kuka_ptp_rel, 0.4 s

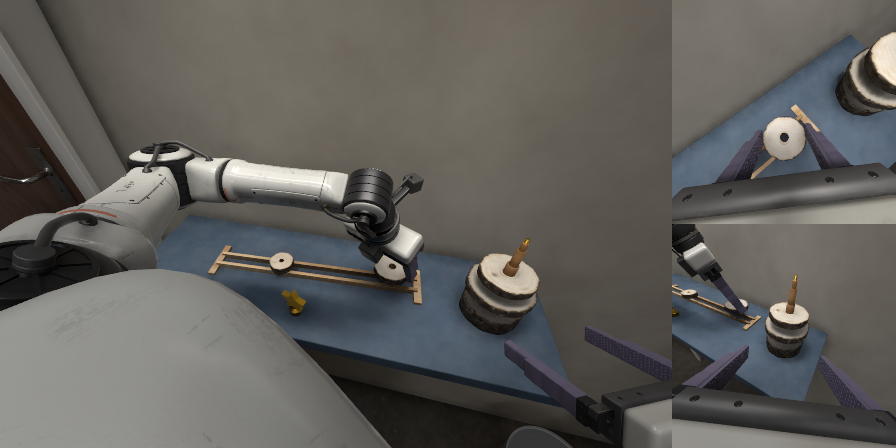R joints 27 23 -33 110 -127 62 -16, 517 10 98, 44 73 -53, 86 -52 0, 128. L joints 59 64 -68 122 -128 79 64, 486 292 61, 44 5 -90, 12 -99 0, 75. Torso joints 387. Base. Head 49 40. Camera 126 64 516, 51 58 -64, 75 -66 0

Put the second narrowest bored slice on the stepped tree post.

R: PTP_REL {A1 -0.09, A2 -0.01, A3 -0.03, A4 -0.09, A5 -0.02, A6 -0.12, A7 -0.11}
L: PTP_REL {A1 10.64, A2 -5.06, A3 6.00, A4 -1.12, A5 10.46, A6 12.16, A7 -2.89}
L: GRIP(65.0)
SET_torso({t1 1.0})
